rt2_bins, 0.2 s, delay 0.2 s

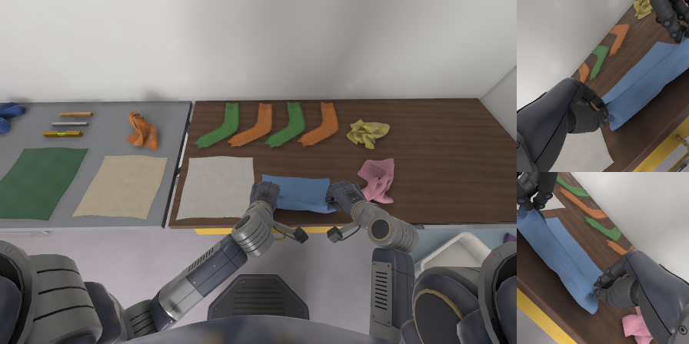R 377 -226 868, 24 0 -97, 93 27 24, 0, tips 16 40 125, 22 51 126, 6 51 126, -13 47 122, -28 49 109. L 377 -35 868, 25 0 -97, -93 27 -24, 0, tips 18 -56 120, 17 -64 127, 5 -39 120, -13 -47 122, -28 -50 109. Base. Head 0 57. Camera 101 -1 1470, 54 0 -84, 0 -100 0

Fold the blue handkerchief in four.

0 129 128 126 128 127 127 255 128 128 128 128 128 128 128 128 128 128 128 128 128 128 128 130 128 126 128 128 126 255 128 128 128 128 128 128 128 128 128 128 128 128 128 128 128 128 128 128 128 128
